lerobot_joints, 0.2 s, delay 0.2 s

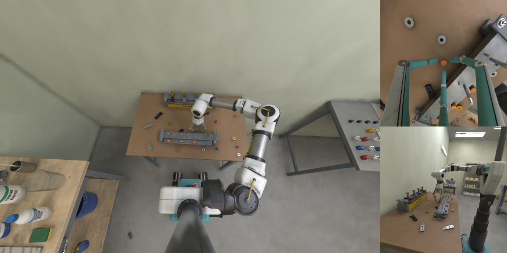R joints 98 29 -112 95 -86 71 63, 496 -49 31, 0 0 -100, -100 -3 0, 38, tips 0 -25 199, 22 13 200, -22 13 200. Torso joints 375. Base. Camera 59 -5 1028, 41 1 -91, 2 -100 0
{"j1.pos": 97.7, "j2.pos": 29.2, "j3.pos": -112.1, "j4.pos": 95.2, "j5.pos": -86.3, "j6.pos": 70.7, "j7.pos": 62.7, "grip.pos": 22, "thumb_x.pos": 0.0, "thumb_y.pos": -25.1, "thumb_z.pos": 199.3, "index_x.pos": 22.0, "index_y.pos": 12.7, "index_z.pos": 199.7, "middle_x.pos": -22.0, "middle_y.pos": 12.7, "middle_z.pos": 199.8, "t1.pos": 375.2, "forward.pos": 0.0, "left.pos": 0.0, "turn_left.pos": 0.0}

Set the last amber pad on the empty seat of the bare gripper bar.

{"j1.pos": 96.3, "j2.pos": 28.8, "j3.pos": -112.7, "j4.pos": 94.7, "j5.pos": -87.5, "j6.pos": 69.5, "j7.pos": 62.9, "grip.pos": 16, "thumb_x.pos": 0.0, "thumb_y.pos": -21.1, "thumb_z.pos": 199.3, "index_x.pos": 17.0, "index_y.pos": 9.7, "index_z.pos": 199.8, "middle_x.pos": -17.0, "middle_y.pos": 9.7, "middle_z.pos": 199.8, "t1.pos": 375.2, "forward.pos": 0.0, "left.pos": 0.0, "turn_left.pos": 0.0}
